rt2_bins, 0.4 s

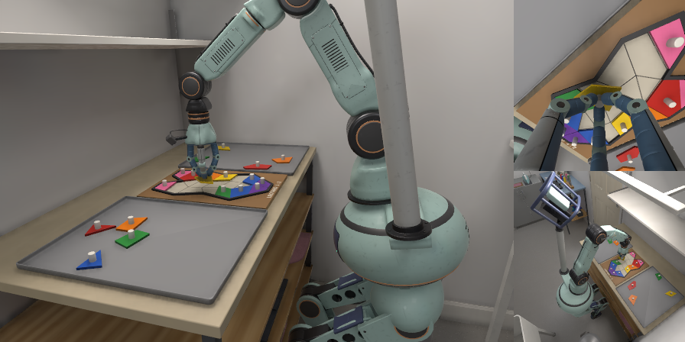R 421 38 74, -1 0 -100, 37 -93 0, 8, tips 0 -11 146, 10 6 146, -11 6 146. Base. Camera -13 917 404, 28 -90 -33, -96 -28 -4

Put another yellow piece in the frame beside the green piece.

0 124 118 116 127 128 78 255 128 128 128 128 128 128 128 128 128 128 128 128
